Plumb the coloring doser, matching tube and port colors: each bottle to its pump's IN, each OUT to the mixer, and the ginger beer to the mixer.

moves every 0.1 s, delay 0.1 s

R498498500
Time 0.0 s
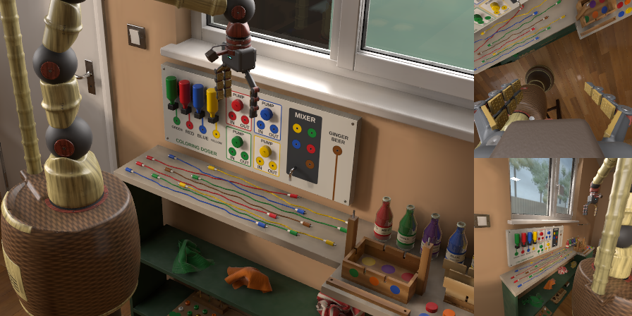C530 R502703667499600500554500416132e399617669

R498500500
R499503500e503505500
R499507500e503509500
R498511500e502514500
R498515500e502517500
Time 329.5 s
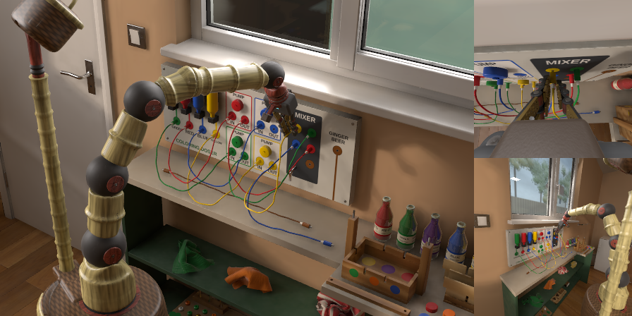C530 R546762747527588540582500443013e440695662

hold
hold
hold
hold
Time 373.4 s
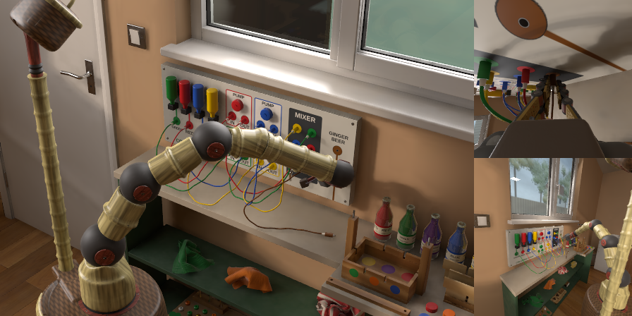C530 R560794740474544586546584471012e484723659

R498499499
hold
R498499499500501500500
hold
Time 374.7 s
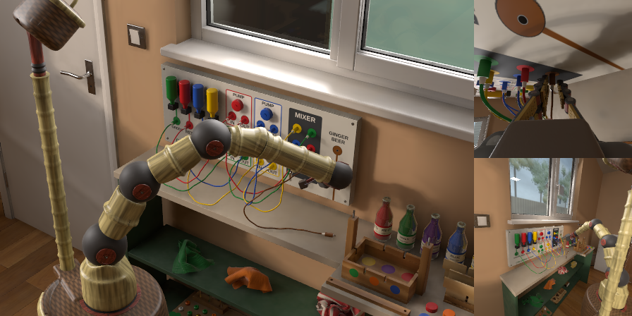C530 R560794740476543587546584471020e483721658

R497489475
R498484463
R500481456499501500500
R504482454496503501500
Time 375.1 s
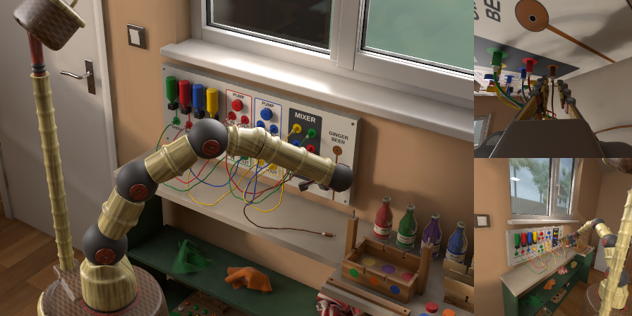C530 R560790727476543587546584471020e480717651

R507487459493506501500
R511498471489509502500
R512508482486511502500
R513512489485512502500
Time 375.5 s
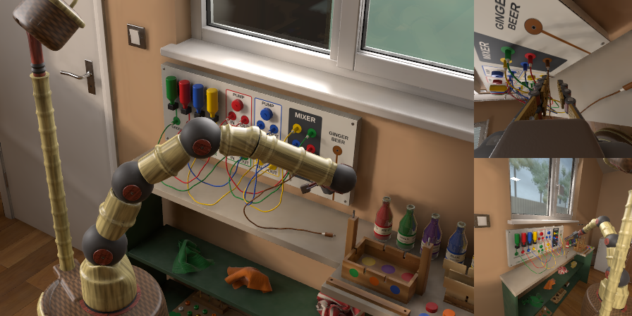C530 R564787712484553583540580456020e476713646

R513513492486512502500
R513512492486512502500
R513513492485512502500
R513513492485512501500
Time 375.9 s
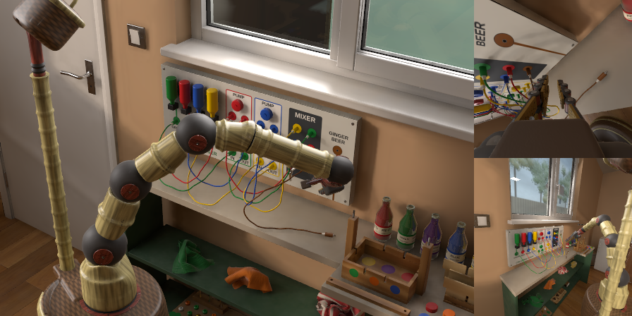C530 R570793708496569572528570434020e474711648

R512513492486513501500
R512513492486513502500
R512513492485512502500
R512513492485512502500
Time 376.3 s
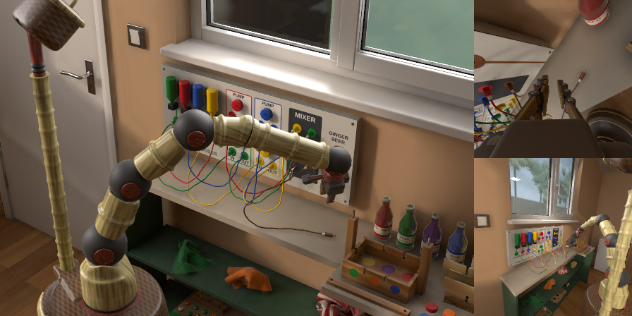C530 R576800704505583556512555417020e473711651

R511513492486513502500
R509514493486513503500
R508515494486512503500
R507515495486512504500
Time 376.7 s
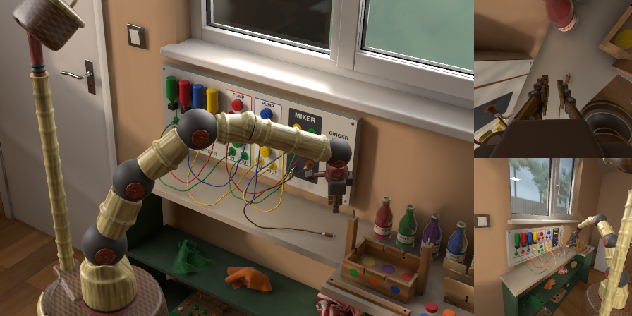C530 R581806701510593535494536407020e476713656

R505517495487513505500
R503518497487513505500
R501517497487512505500
R500516498489511506500
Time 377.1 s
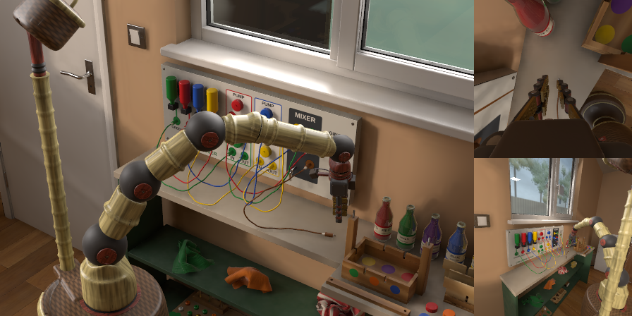C530 R584815699507599515474516405020e482719662

R499515499491510506500
R499511499493508504500
R498506499495505502500
hold
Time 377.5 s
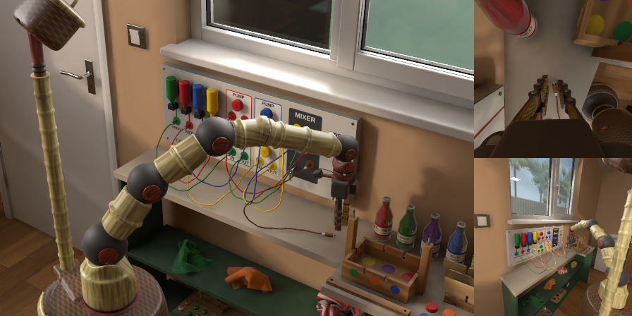C530 R584821699501600501461502408020e486724666

hold
hold
hold
hold
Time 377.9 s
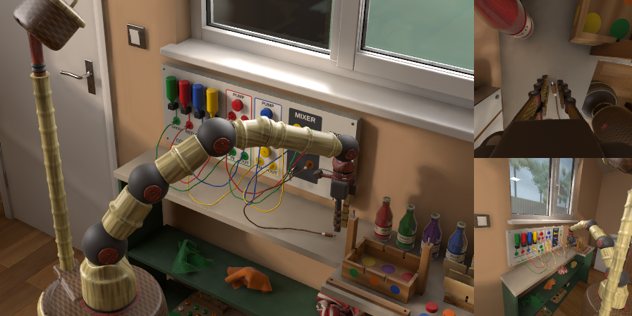C530 R584821698500600500460500408020e486725667

R492502503500497500500
R484505505500494500500
R478507507500491500500
R477508507500490500500
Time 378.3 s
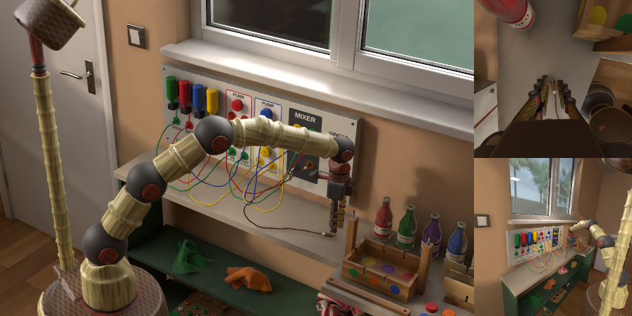C530 R578824700500600500468500405020e483722667

R482511505500493501500
R489512503500496500500
R494514502500498500500
R497512501500499500500
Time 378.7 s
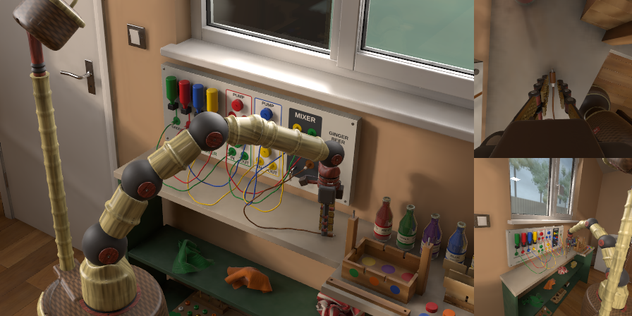C530 R573830702500600500475500403020e481721668

hold
R499501499
R499501499500500500492
hold
hold
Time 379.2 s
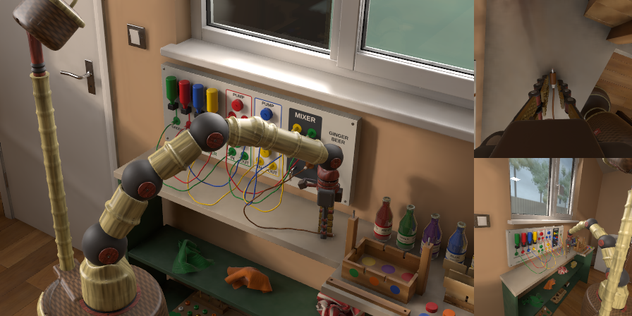C530 R573831702500600500475500403020e482722668

R499501500500500500490
R499500500500500500497
R499500500
R499500500500500500497
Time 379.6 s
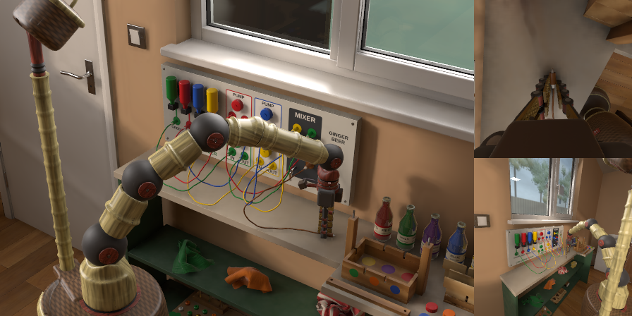C530 R573831702500600499475499403012e482722668

hold
R499500500501500500496
R499500500501500500508
hold
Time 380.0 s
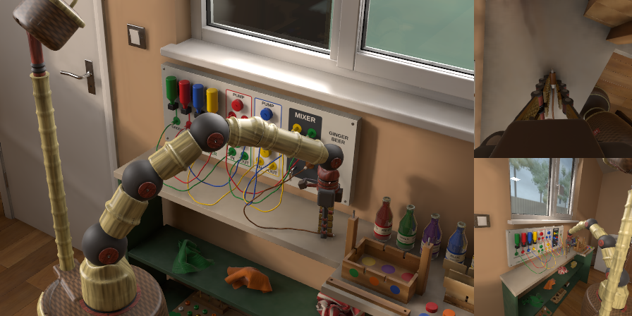C530 R573831702500600500476500403013e482722668

hold
hold
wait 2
R499489500
R499476500500498499500
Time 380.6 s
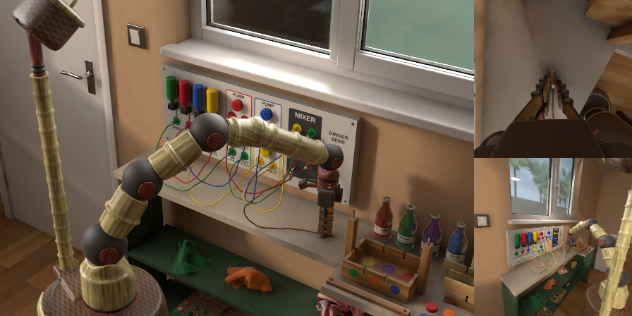C530 R573831702500600500476500403013e481721668

R498461502501493498500
R497455503501489497500
R497459505501485495500
R498467506502483495500
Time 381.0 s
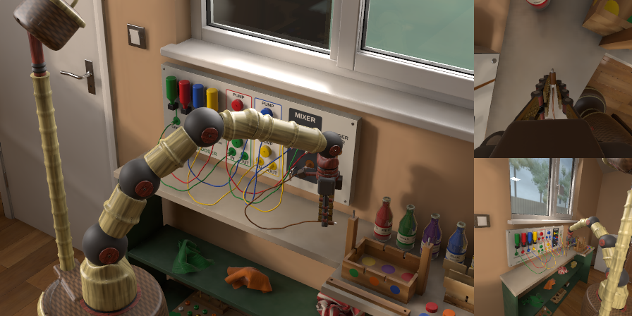C530 R573815703504600501487502401013e475714666

R498471506502482495500
R498473505502482495500
R497473506502482494500
R497474506502482494500
